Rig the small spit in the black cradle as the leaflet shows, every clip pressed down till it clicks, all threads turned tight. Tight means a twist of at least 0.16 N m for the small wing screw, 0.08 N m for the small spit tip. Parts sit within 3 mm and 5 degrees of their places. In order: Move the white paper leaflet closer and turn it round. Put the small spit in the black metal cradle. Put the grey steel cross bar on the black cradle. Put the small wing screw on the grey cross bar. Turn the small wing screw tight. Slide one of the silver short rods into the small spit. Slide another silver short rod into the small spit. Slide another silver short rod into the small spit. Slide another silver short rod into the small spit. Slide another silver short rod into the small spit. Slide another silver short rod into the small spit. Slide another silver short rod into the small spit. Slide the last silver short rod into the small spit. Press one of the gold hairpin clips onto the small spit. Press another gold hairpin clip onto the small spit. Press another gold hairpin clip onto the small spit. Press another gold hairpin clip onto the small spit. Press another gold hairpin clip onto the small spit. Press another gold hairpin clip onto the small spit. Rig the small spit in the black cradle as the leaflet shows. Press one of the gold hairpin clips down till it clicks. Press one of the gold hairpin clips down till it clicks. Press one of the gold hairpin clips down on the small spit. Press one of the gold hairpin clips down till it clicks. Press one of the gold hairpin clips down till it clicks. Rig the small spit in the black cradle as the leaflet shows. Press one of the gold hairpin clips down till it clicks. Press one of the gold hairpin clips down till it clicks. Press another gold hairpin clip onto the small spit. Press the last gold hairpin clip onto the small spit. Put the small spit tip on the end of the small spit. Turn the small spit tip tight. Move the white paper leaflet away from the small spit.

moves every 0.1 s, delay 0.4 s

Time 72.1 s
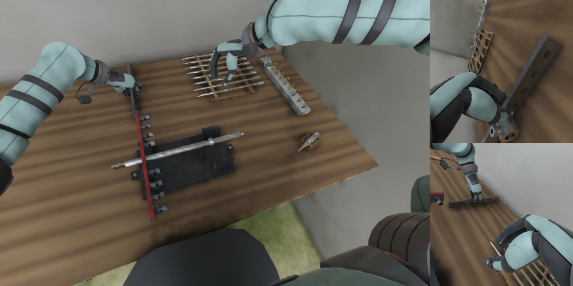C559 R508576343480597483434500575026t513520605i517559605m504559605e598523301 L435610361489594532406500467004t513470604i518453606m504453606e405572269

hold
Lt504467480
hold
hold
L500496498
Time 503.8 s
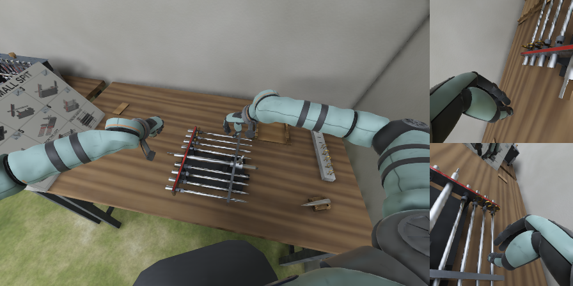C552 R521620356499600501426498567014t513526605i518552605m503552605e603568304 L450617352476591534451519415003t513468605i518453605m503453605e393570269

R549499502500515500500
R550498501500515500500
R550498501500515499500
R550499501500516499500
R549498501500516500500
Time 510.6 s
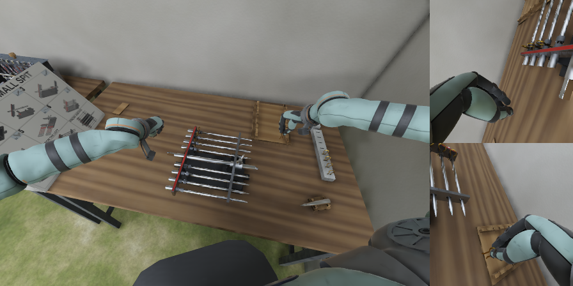C552 R563616355500600500455500589000t513534605i517545605m504545606e624548283 L450617352476591534451519415003t513468605i518453605m503453605e392570269

R447498494500482500500
R447497494501482500500
R447498493500482501500
R448498493500482501500
R448498494500482500500
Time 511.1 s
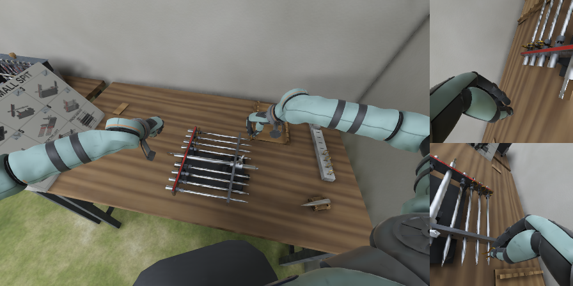C552 R533616352500600500427500568000t513534605i517545605m504545606e614560295 L450617352476591534451519415003t513468605i518453605m503453605e393570269

R448498494500482500500
R449498494501483501500
R454499494501486501500
R460501495500489500500
R471504496500493500500
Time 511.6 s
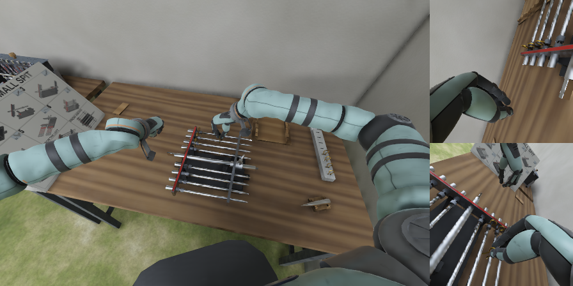C552 R504616349500600500408500539000t513534605i517545605m504545606e595569309 L450617352476591534451519415003t513468605i518453605m503453605e393570269

R483506497501496501500
R493506498
R499505498
R501502499i500494498m500495497
R500499499500500500500
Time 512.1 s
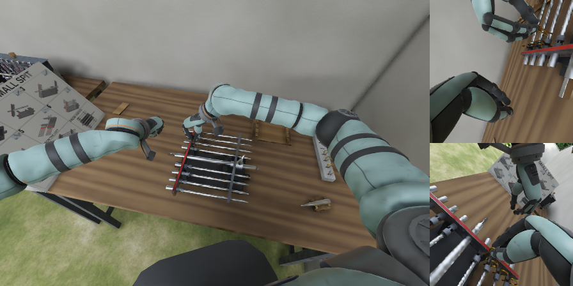C552 R483618347500600500402500518000t513534605i517545605m504545606e575572317 L450617352476591534452519415003t513468605i518453605m503453605e393570269

hold
hold
hold
hold
R502499499m500497499
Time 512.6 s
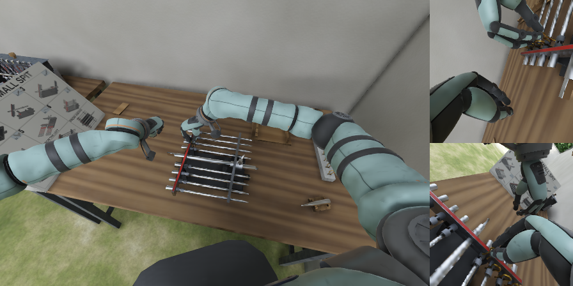C552 R482620346500600500401500517000t513534605i518545606m503544605e573574316 L450617352476591534451519415003t513468605i518453605m503453605e393570269

hold
hold
hold
R501499500500499500500t501515494i499491496m501494497
R501500500499497499500t502518492i499488495m501493496
R500501499499495499500
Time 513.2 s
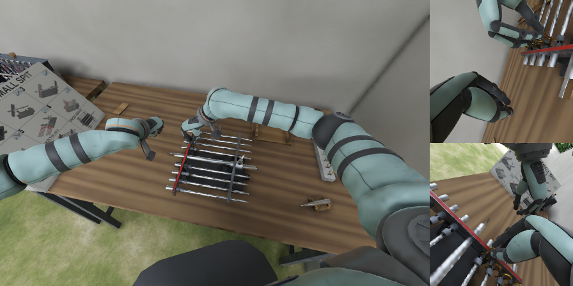C552 R482620346500600500401500517000t513534605i518545606m503545606e573574316 L450617352476591534451519415003t513468605i518453605m503453605e393570269

R500502499499495499500t501518492m500493496
R500503499499496499500
R500504499
R501504499
R501504499
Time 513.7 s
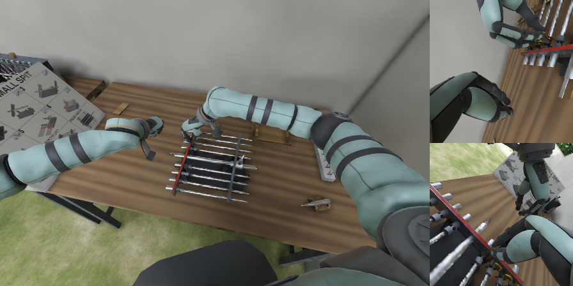C552 R482621347501600499401501512000t513534604i517545605m504544605e572574317 L450617352476591534451519415003t513468605i518453605m503453605e393570269

R500503499
R500502499
hold
hold
hold
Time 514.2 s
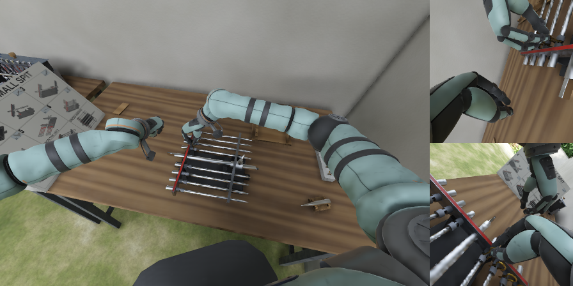C552 R482624347501600498400501509000t513534604i518545606m503544605e571576316 L450617352476591534451519415003t513468605i518453605m503453605e393570269

R500500498500499499500
R500501498500498499500
R500503499500498500500
R501505499500498500500
R501505498
R500504498
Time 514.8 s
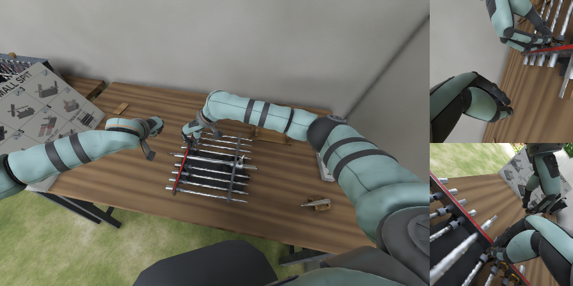C552 R482625347502600498400502508000t513534604i517545606m503544605e570576316 L450617352476591534451519415003t513468605i518453605m503453605e393570269

R501505499
R501507499500500499500
R501508500
R502508500
hold
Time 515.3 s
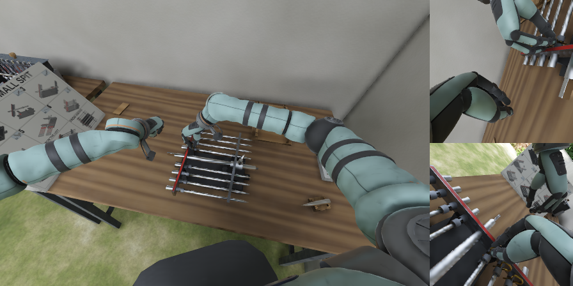C551 R482627347502600498400502506000t513535604i518545606m503544605e570578316 L450617352476591534451519415003t513468605i518453605m503453605e393570269

Rm501495498
R501502500
R501500500
R501498500
R501497500
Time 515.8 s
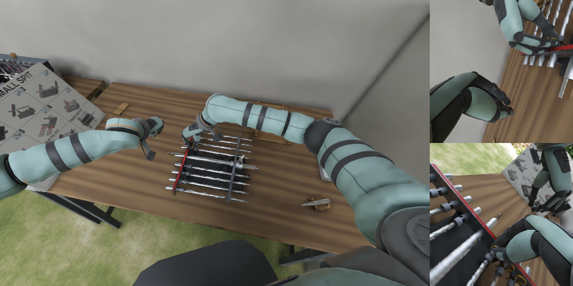C551 R482629347502600498400503506000t514535604i518545606m503543604e569579316 L450617352476591534451519415003t513468605i518453605m503453605e393571270

R501497499
hold
hold
hold
R501497499t500516493
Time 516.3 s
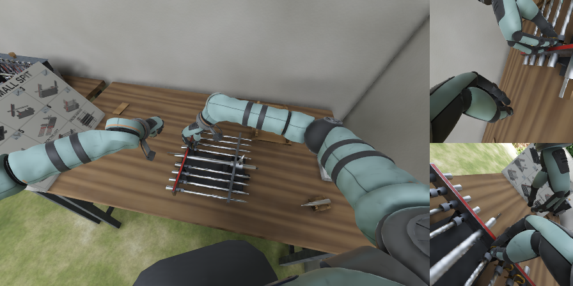C552 R482628347503600498400503506000t513535604i518545606m504544605e569578316 L450617352476591534451519415003t513468605i518453605m503453605e393570269

R500495499t499513495i499490496m500495498
R500494499t499511496i499491497
R501494499t499510496i500492497m500496498
Rt499509497
Ri500493497
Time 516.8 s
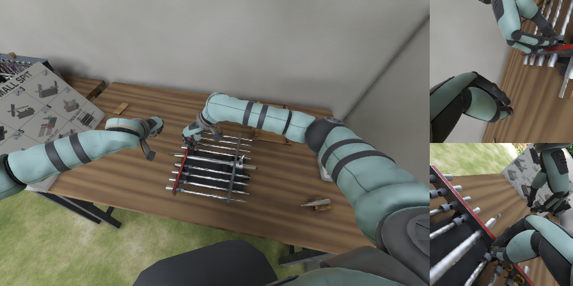C552 R482627346503600498400503506000t513535604i518545606m504544605e570578316 L450617352476591534451519415003t513468605i518453605m503453605e393570269

Rt499509497i499494498m500497498
Ri499496498
Ri499495498
R500500499t500510497
R500501499
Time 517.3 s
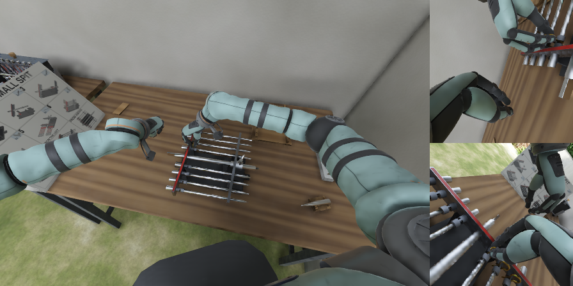C552 R482626347503600498400503506000t513533605i518544605m504544605e570577316 L450617352476591534451519415003t513468605i518453605m503453605e393570269

R500502499
R500502499t500507498i500495499m500497499
Rt500502499i500498499m500499499
Rt500499500i500500499m500501500
R501499499t500499500i500501500m500501500
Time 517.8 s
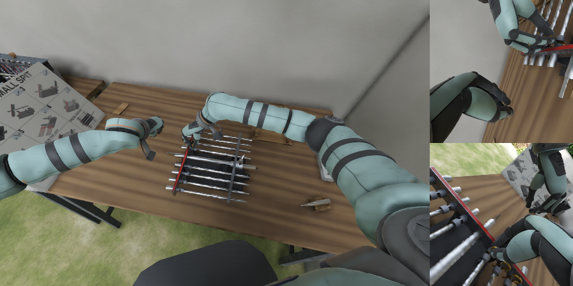C552 R482627347503600498400503506000t513534605i518545606m504545605e570577316 L450617352476591534451519415003t513468605i518453605m503453605e393570269

Rt500498500i500502500m500502500
Rt500498500i500503500m500503500
Rt500495500i500506500m500506500
Rt500494500i500507500m500507500
hold
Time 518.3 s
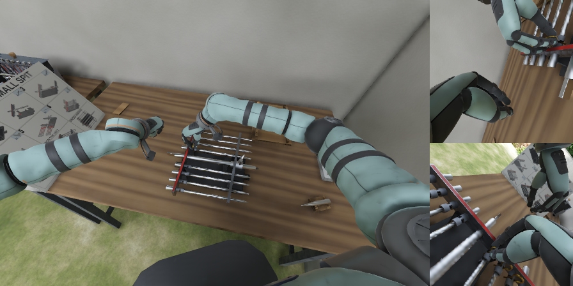C552 R482628347503600498400503506002t513532605i518546606m503546606e570578316 L450617352476591534451519415003t513468605i518453605m503453605e393570269

Rm500505500
Ri500503500m500504500
hold
Rm500503501
hold
